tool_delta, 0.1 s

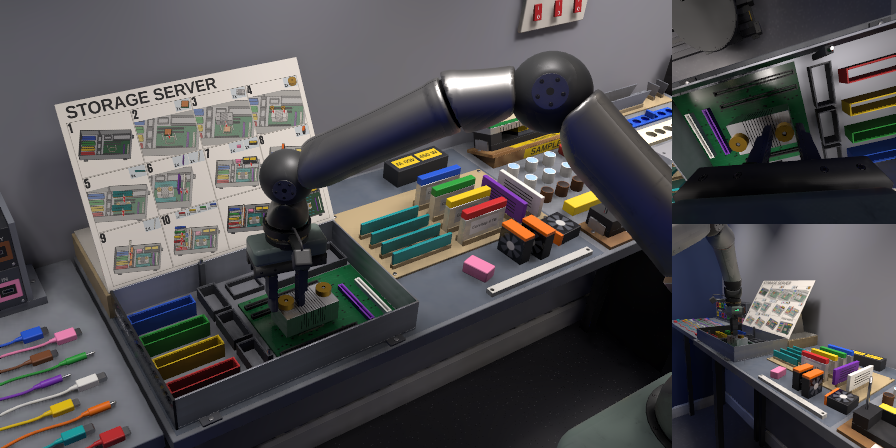R -44 760 875, 0 100 0, -93 0 -37, 33. Camera 825, 2 57 82, 100 -4 0

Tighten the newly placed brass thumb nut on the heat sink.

R500500499500500499500
